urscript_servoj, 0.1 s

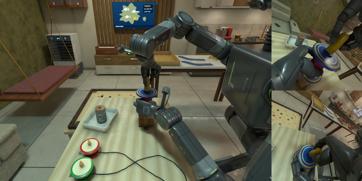R joints 122 -2 -115 70 -61 115 -11, 460 -41 249, 1 -1 -100, -31 -95 0, 20, tips 14 29 124, 24 64 125, 6 64 125, -10 43 56, -22 42 51. L joints 28 25 -36 116 44 -45 71, 461 -36 141, -2 -93 -37, -100 2 0, 49, tips 16 -14 124, 24 -78 126, 6 -78 126, -11 -43 56, -22 -42 51. Torso joints 267. Base. Camera 422 574 537, 13 -87 -47, -99 -15 0
servoj([2.1292, -0.0403, -2.0134, 1.2146, -1.0604, 2.0020, -0.1970]) # right
rq_move(202) # right
set_thumb([0.014, 0.029, 0.124]) # right
set_index([0.024, 0.064, 0.125]) # right
set_middle([0.006, 0.064, 0.125]) # right
set_ring([-0.010, 0.043, 0.056]) # right
set_little([-0.022, 0.042, 0.051]) # right
servoj([0.4844, 0.4284, -0.6278, 2.0181, 0.7637, -0.7796, 1.2386]) # left
rq_move(125) # left
set_thumb([0.016, -0.014, 0.124]) # left
set_index([0.024, -0.078, 0.126]) # left
set_middle([0.006, -0.078, 0.126]) # left
set_ring([-0.011, -0.043, 0.056]) # left
set_little([-0.022, -0.042, 0.051]) # left
set_torso([0.267])
set_base([0.000, 0.000, 0.0000])

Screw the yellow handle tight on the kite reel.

servoj([2.1189, -0.0396, -2.0118, 1.1987, -1.0511, 2.0069, -0.1827]) # right
set_thumb([0.014, 0.028, 0.124]) # right
set_index([0.024, 0.065, 0.125]) # right
set_middle([0.006, 0.065, 0.125]) # right
set_ring([-0.010, 0.044, 0.056]) # right
set_little([-0.021, 0.042, 0.050]) # right
servoj([0.4818, 0.4303, -0.6277, 2.0176, 0.7634, -0.7809, 1.2383]) # left
rq_move(165) # left
set_thumb([0.016, -0.035, 0.121]) # left
set_index([0.023, -0.067, 0.123]) # left
set_middle([0.006, -0.066, 0.122]) # left
set_base([0.000, 0.000, -0.0001])
